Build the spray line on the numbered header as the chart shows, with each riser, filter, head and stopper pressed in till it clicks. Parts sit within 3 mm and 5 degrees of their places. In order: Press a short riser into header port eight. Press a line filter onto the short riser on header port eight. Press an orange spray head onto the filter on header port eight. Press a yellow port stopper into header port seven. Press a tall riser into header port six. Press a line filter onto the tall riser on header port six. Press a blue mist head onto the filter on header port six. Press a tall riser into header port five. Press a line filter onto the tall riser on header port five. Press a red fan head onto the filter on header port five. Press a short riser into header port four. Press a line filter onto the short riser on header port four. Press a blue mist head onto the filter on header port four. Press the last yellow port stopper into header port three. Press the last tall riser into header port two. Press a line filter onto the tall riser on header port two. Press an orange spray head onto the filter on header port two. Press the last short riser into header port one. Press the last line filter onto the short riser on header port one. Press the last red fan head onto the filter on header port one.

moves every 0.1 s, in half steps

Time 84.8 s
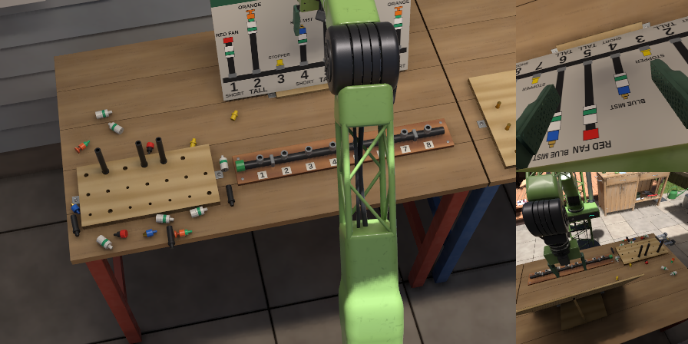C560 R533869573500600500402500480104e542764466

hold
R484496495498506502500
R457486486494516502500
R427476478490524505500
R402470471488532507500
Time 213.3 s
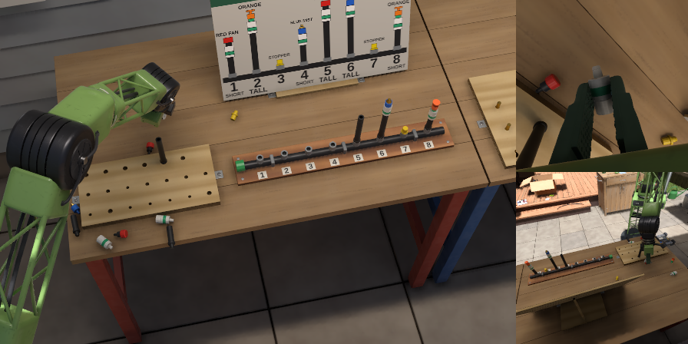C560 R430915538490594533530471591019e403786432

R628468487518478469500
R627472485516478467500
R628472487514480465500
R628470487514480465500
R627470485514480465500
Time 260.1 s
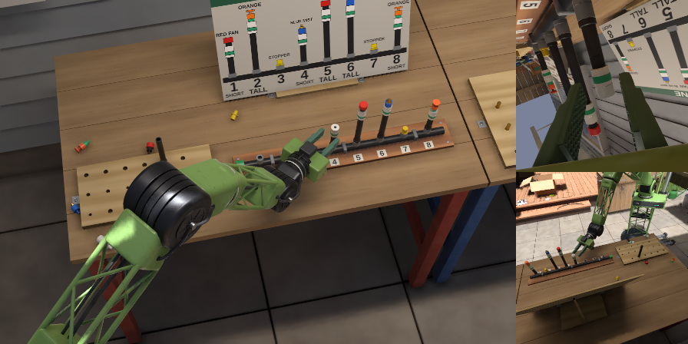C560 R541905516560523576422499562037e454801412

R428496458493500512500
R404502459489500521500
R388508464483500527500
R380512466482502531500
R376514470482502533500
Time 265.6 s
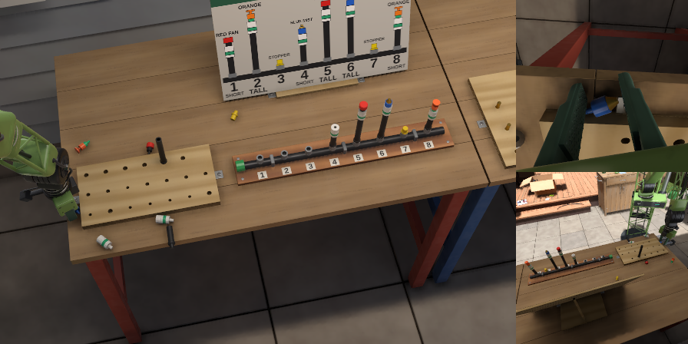C560 R371937475500600500450500587031e366769427

hold
R500500500
hold
hold
R500498500
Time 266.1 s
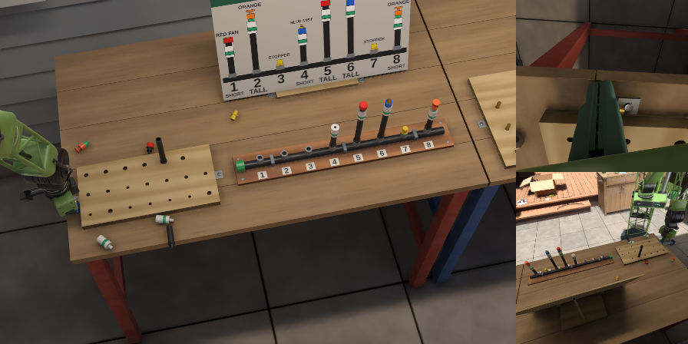C560 R371937475500600500450500587000e366769427

R500490500
R500478500
R500464500
R500456500
R500470500
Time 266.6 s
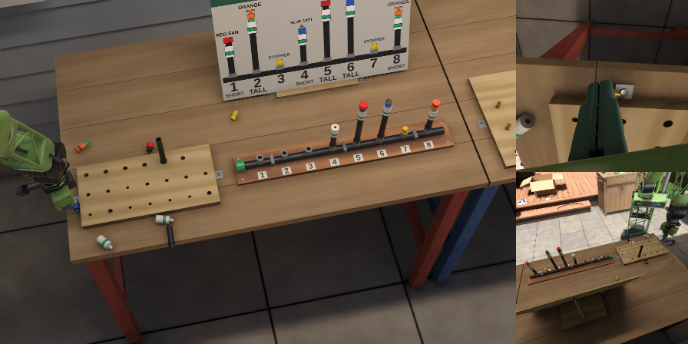C560 R371929475500600500450500587000e365764422

hold
hold
hold
hold
R500500500
R502498502500506500540
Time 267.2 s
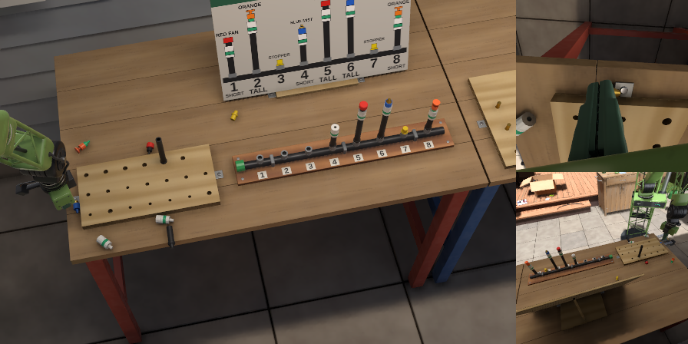C560 R371929475500600500450500587000e365763422

R508498506500518500540
R512498507500526500540
R512498505500526500540
R512498505500526500529
R512498507500528500500
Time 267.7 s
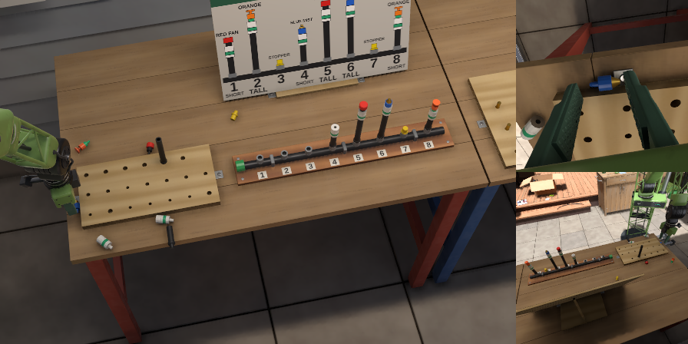C560 R374928477500600500470500596052e367763422

R508498506500522500500
hold
hold
R500500502500500500492
R500504500
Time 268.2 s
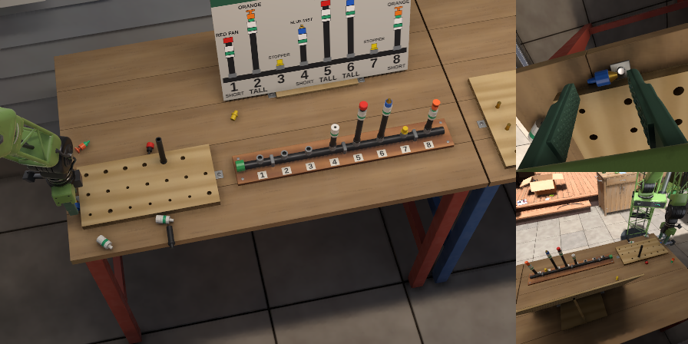C560 R375928478500600500480500598050e368764422

R500510500
R500512500
R500510500
R500510500
R500512500
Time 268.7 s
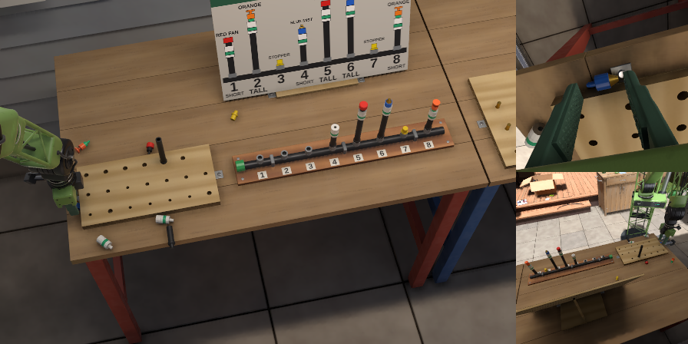C560 R375931478500600500480500598045e368765424

R500512500
R500510500
R500510500
R500512500
R500512500
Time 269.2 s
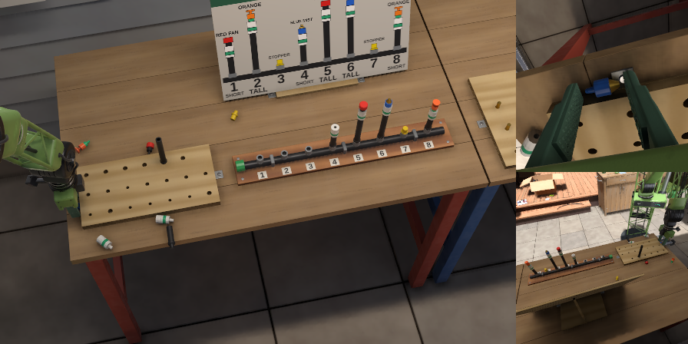C560 R375934478500600500480500598045e368767426

R500510500
R500506500
hold
hold
R500502500500498500460
R500502500500498500460
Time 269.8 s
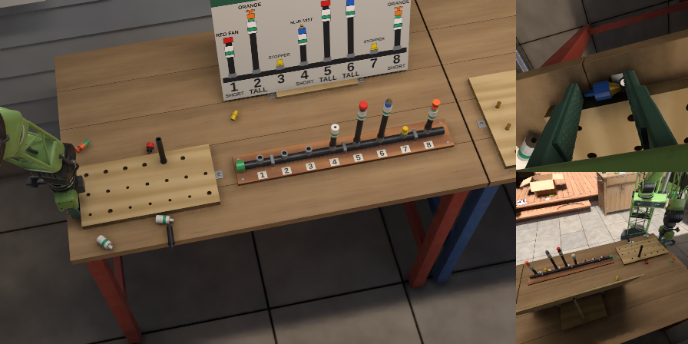C560 R375935478500600500479500598042e369768426

R500502500500500500460
R500500500500500500490
R500500500500500500490
R500500500500500500490
R500496500
R500486500
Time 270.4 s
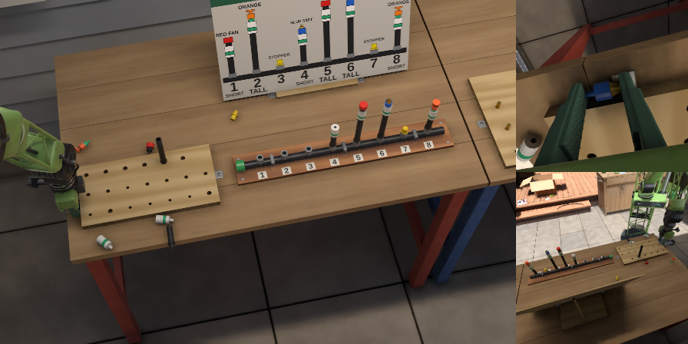C560 R375935478500600500479500598036e369768426

R500472500
R500458500
R500460500
R500478500
hold
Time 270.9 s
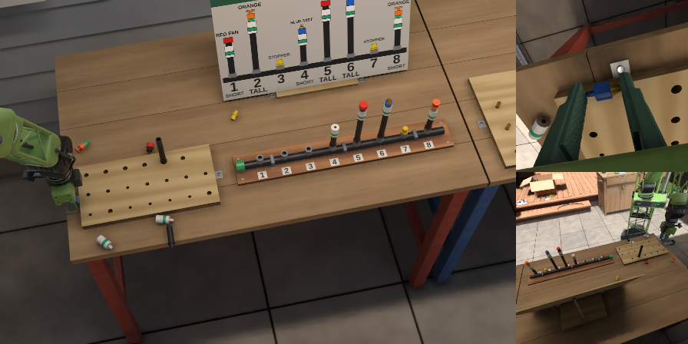C560 R375927478500600500479500598036e368763421

hold
hold
R520486505
R542476508
R555490509
